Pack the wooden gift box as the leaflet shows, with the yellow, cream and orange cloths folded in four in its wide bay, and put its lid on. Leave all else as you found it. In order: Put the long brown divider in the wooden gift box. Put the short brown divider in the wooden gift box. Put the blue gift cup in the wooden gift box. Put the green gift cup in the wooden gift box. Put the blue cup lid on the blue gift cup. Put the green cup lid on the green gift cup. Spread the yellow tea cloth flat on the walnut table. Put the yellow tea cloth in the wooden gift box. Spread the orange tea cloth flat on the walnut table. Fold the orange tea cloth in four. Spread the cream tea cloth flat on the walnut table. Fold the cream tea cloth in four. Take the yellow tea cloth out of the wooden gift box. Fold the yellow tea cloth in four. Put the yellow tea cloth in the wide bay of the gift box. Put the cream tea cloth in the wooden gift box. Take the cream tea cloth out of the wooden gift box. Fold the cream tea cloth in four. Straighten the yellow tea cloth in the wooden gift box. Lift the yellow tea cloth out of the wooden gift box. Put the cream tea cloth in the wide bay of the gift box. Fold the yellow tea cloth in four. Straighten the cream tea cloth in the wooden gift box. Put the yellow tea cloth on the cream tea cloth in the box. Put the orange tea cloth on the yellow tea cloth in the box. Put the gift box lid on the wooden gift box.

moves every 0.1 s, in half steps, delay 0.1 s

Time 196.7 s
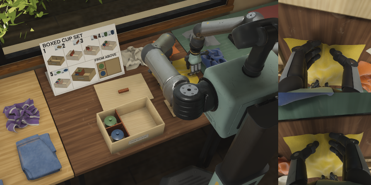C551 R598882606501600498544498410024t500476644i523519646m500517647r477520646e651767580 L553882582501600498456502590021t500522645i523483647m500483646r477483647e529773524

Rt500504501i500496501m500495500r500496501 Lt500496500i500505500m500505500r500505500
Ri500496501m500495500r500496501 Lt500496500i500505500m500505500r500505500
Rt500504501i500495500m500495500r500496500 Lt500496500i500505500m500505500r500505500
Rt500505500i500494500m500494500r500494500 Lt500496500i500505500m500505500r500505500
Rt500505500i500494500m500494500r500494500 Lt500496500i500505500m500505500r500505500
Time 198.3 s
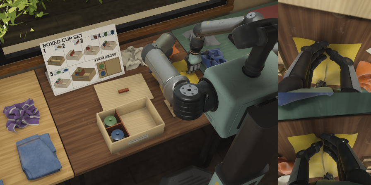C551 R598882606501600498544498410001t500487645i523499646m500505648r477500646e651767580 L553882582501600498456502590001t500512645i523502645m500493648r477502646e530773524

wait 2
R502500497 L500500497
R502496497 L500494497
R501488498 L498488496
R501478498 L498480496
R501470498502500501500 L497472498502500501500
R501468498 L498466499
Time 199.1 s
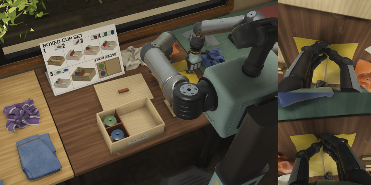C551 R598879606501600498544498410000t500487645i523499645m500505648r477500646e653764580 L553879582501600498456502590000t500511645i523502645m500494648r477502645e527770523

R500468500502500501500 L498468499
R499468502 L498468499503500500500
R500470500 L498468499
R499468502503500500500 L497468500
R496468505 L495470503
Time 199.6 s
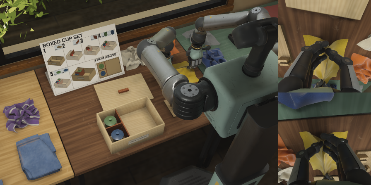C551 R598871607500600499544499410000t500488645i523499646m500505648r477500646e655759581 L552871583501600500456501590000t500511645i523502645m500494648r477502645e524765523

R497470508 L495470506
R495472509 L494472508
R493472512t500508497e483482499 L494472511
R493474512 L493474512
R492474514 L490474513502500501500
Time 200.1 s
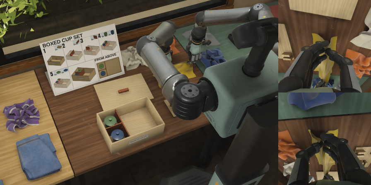C551 R596863610500600500544500410000t500488645i523499646m500506648r477500646e654754582 L551863586501600500456501590000t500511645i523502645m500494648r477502645e524760524

R493474512 L490474513
R494474513 L492474514
R493476512 L493476512
R494480511 L494480508
R495482509 L494482508
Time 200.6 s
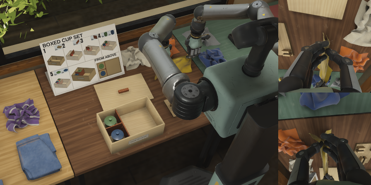C551 R594857614500600500544500410000t500488645i523499646m500506648r477500646e652751581 L549857591500600500456500590000t500511645i523502645m500494648r477502645e526757525

R496486505 L495484506
R498488503 L496488502
R499490502 L497492500
hold
hold
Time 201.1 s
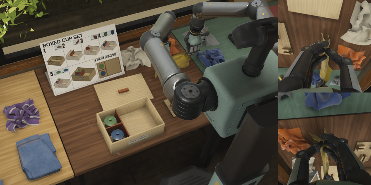C551 R593854616500600500544500410000t500488645i523499646m500506648r477500646e651750581 L548854593500600500456500590000t500511645i523502645m500494648r477502645e527756526

hold
hold
hold
hold
hold
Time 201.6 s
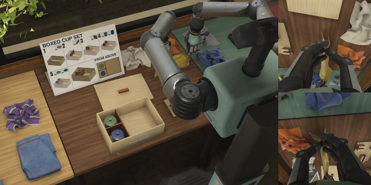C551 R593854616500600500544500410000t500488645i523499646m500506648r477500646e651750581 L548854593500600500456500590000t500511645i523502645m500494648r477502645e527756526

hold
hold
hold
hold
hold
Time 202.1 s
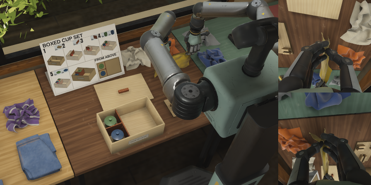C551 R593854616500600500544500410000t500488645i523499646m500506648r477500646e651750581 L548854593500600500456500590000t500511645i523502645m500494648r477502645e527756526

hold
R501502496502500501500 L501502493
R503506492503500502500 L503506490503500502500
R506508489506500502500 L504510488505500504500
R506510487506500502500 L505512484506500502500
R506514482508500503500 L506516479508500503500
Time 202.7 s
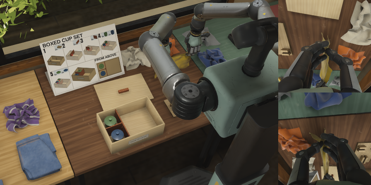C551 R594856615499600503544503410000t500488645i523499646m500506648r477500646e654751582 L548856591499600503456497590000t500511645i523502645m500494648r477502645e524757524

R509516479509502505500 L507518478509500505500
R511518476511500506500 L511516476510500503500
R513518474511500506500 L511516476510500503500
R513516474509500505500 L510518475511500506500e483502489
R510516477509500505500 L510518475511500506500e486504492
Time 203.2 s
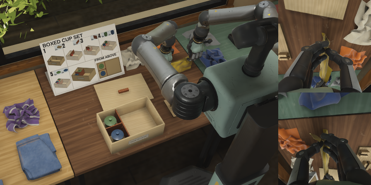C551 R596861609494599512543513411000t500488645i523499646m500506648r477500646e663753582 L551861586495599512457487589000t500511645i523502645m500494648r477502645e517759521

R510516477511500506500 L510516475509500505500
R511516476511500506500 L510518475509500505500
R511516476509500505500 L511516476509500505500
R513518474510500503500 L510516475509500505500
R511516476510500503500 L509516476509500505500
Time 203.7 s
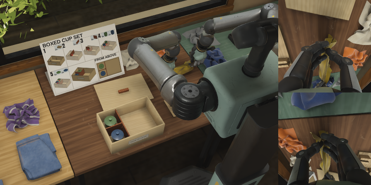C551 R599866604490598520543522412000t500488645i523499646m500506648r477500646e668756582 L554866580490598520458478588000t500511645i523502645m500494648r477502645e515761519

R511516476509500505500 L510518475509500505500
R511518476511500506500e514512498 L510518475511498506500
R511518476511500506500e511510499 L511518476512500504500
R511516476511500506500 L511518476510500503500
R510516477509500505500 L510518475509500505500
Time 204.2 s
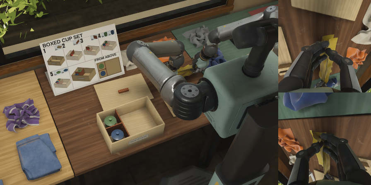C551 R602871597486594530541533415000t500488645i523499646m500506648r477500646e673760582 L557871574486594530459467585000t500511645i523502645m500494648r477502645e513765517

R510516477509500505500 L510516475511500506500
R511518476511500506500 L510518475511500506500
R511518476511500506500 L511518476509500505500
R511518476509500505500 L511516476509500505500
R509514479509500505500 L509516476509500505500
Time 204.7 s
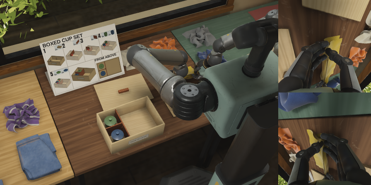C551 R605877591481590538540543419000t500488645i523499646m500506648r477500646e677765581 L560876568482590538461457582000t500511645i523502645m500494648r477502645e514770517

R508512481508500503500 L508514481508500503500
R508510483506500502500 L506510482506500502500
R506508487506500502500e509518495 L504508485506498502500
R503506490e513522493 L503506490
R503504492503502502500e512518494 L503504492503500502500
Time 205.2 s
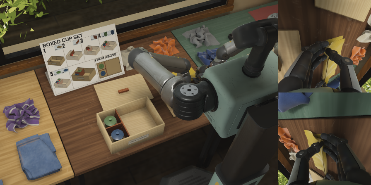C551 R607880588479587544539548422000t500488645i523499646m500506648r477500646e679768580 L561879564479587544462451579000t500511645i523502645m500494648r477502645e515773517

Re510510497 L501502496
hold
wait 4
L498498499
hold
hold
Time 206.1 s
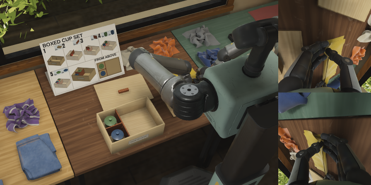C551 R607880587478587545537550422000t500488645i523499646m500506648r477500646e681770579 L562880564478587545462450578000t500511645i523502645m500494648r477502645e516774517

hold
Rt500506498i500501500m500493497r500501500 Lt500495498i500498500m500506497r500499500
Rt500500499i500509501m500502498r500509501 L500496497t500501499i500490501m500498498r500491501
R500496497t500493500i500517501m500511498r500517501 Lt500508500i500482502m500489499r500483501
Rt500490500i500517501m500514499r500518501 Lt500511501i500482502m500487499r500483501
R500498497i500515501m500513500 Lt500510501i500485501m500488500r500485501
Li500492500
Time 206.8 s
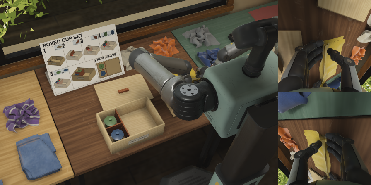C551 R607880587478587545537550422019t500481645i523516647m500517647r477517647e681770579 L562880563478587545462450578018t500519645i523484647m500483647r477485647e516774517

Rm500503500 Lr500495500
Rt500499500
hold
R500496497 L500496497
R500494497 L500494497
R500492497 L500494497
